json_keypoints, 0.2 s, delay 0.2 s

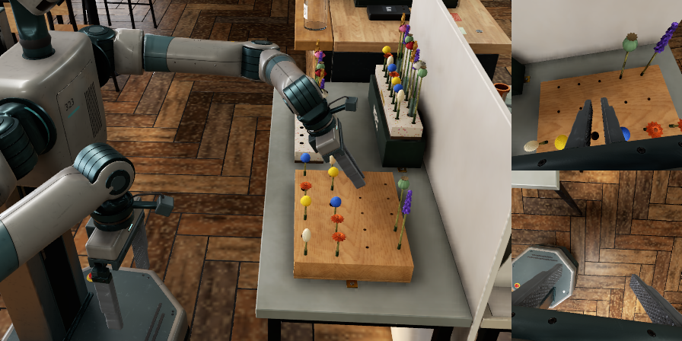R 378 -424 186, 0 0 -100, 0 -100 0, 128. L 773 30 141, 53 6 -84, 10 -100 -1, 17. Base. Camera 715 -1048 926, -14 80 -58, 99 16 -1
{"right": {"points": [378.0, -423.8, 306.5, 378.0, -349.8, 186.5, 377.7, -497.8, 186.5]}, "left": {"points": [708.4, 22.8, 242.4, 774.4, 11.4, 141.1, 770.7, 48.2, 141.3]}, "base": [0.0, 0.0, 0.000]}

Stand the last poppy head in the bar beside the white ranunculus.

{"right": {"points": [378.0, -423.7, 306.5, 378.1, -349.7, 186.5, 377.8, -497.7, 186.5]}, "left": {"points": [772.8, -41.3, 204.1, 840.1, -53.2, 103.7, 836.6, -16.4, 103.8]}}
